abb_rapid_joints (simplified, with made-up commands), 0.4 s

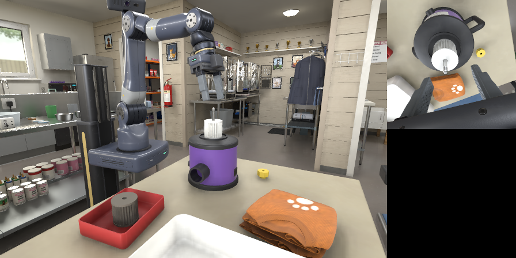R joints 21 18 75 0 73 0, 503 -166 265, 23 -8 -97, 34 94 0, 62. Torso joints 463. Base. Camera 690 -787 299, -37 91 -21, 93 37 -1
MoveAbsJ [20.6,18.3,75.3,0.1,72.5,-0.5], v10, fine, tool0;
g_MoveTo 62.4;
Set_torso [462.7];
Set_base [0.0,0.0,0.0];

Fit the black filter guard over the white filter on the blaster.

MoveAbsJ [14.1,14.7,86.9,-0.2,70.0,-0.5], v300, fine, tool0;
g_MoveTo 50.4;
Set_base [-0.1,0.0,0.0];
